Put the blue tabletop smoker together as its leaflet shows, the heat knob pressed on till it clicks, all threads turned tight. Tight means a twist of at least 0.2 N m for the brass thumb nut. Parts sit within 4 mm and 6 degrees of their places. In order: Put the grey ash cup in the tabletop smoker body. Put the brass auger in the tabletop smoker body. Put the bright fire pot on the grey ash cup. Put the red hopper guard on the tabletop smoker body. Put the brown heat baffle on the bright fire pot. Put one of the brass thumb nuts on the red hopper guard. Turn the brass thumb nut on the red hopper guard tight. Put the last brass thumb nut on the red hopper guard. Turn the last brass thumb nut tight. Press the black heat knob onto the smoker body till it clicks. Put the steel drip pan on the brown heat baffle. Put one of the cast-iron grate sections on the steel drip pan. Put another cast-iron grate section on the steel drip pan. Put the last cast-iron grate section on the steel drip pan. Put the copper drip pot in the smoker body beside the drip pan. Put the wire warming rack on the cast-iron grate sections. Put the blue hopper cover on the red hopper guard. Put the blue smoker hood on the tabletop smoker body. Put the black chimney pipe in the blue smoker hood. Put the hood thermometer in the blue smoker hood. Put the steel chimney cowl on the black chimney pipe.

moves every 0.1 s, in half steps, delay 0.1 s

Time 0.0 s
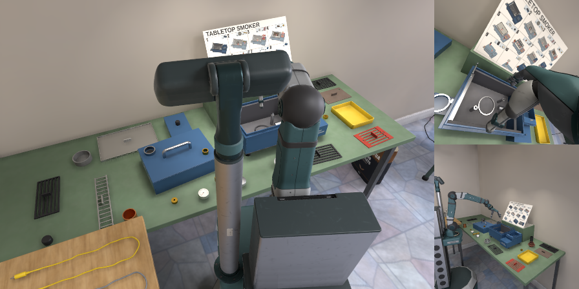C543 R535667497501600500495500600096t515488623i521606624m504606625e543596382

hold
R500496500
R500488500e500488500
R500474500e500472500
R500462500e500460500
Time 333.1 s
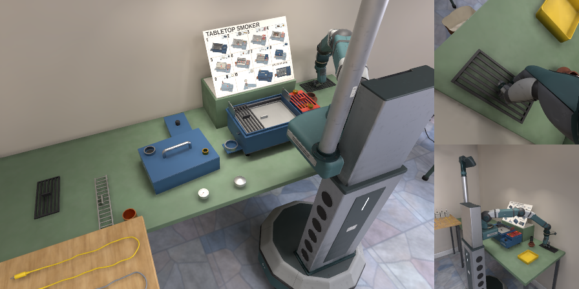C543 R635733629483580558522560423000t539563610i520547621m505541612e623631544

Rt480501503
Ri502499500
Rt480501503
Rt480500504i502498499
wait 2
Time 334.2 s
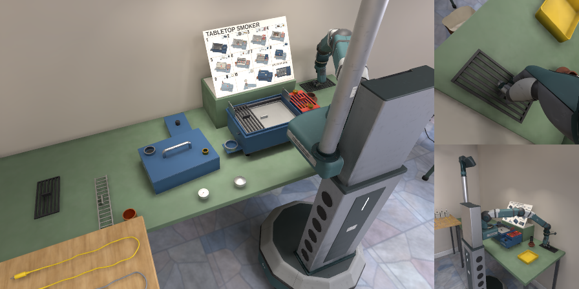C543 R635733629483580557522560423000t540564611i521549622m505541612e623631543

R497416495502492499500
R492402486502484499500
R488406478502474499500
R484420471500466500500
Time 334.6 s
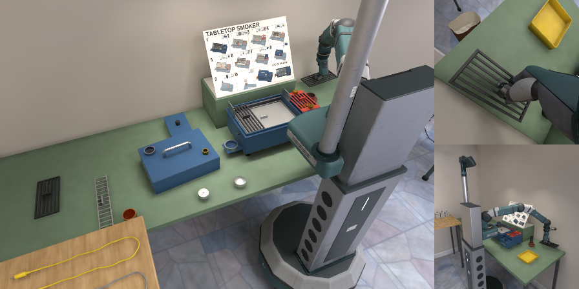C543 R634718628480579557527561425000t540563612i522549622m505541612e622617541

R484432469500464500500
R482440470500462500500
R481440468500462500500
R481440468500462500500
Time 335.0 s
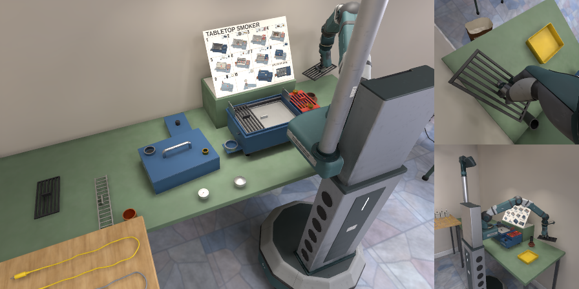C543 R630703621466579551546561435000t540563612i522549622m505541612e621601535

R482440470500462500500
R482442470500464500500
R482442470502464499500
R482442470502462499500
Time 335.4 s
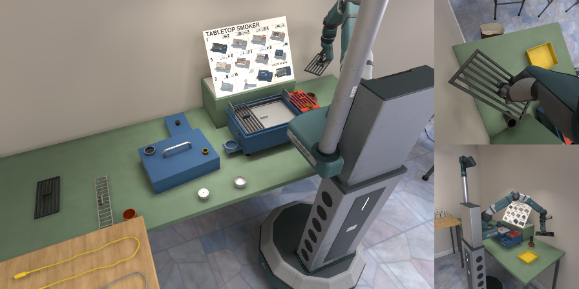C543 R625690613452579538564561453000t540563612i522549622m505541612e619586525

R482442470500462500500
R482442472499462498500
R480442472500462500500
R480442472502462499500
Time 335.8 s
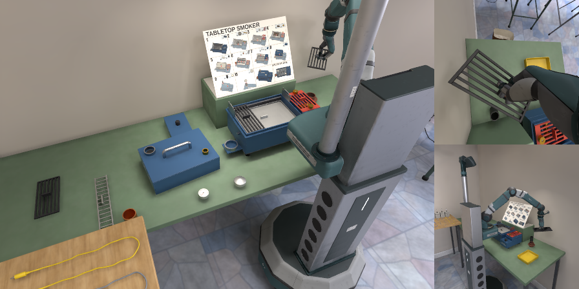C543 R621679607445579526574561471000t540563612i522549622m505541612e618580520

R482442472501464498500
R482440472501464498500
R480442472499462498500
R480442472499462498500
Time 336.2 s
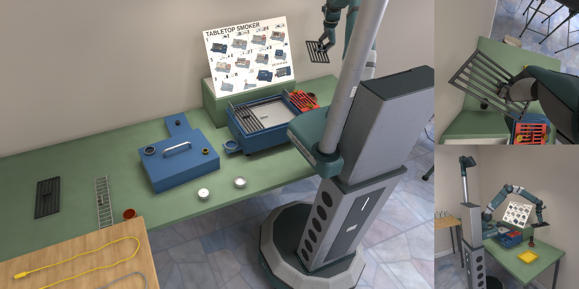C543 R617667600441580510580560493000t540563612i522549622m505541612e616573512

R480442472501462498500
R480442472501464498500
R480440472501464498500
R481440474501462498500
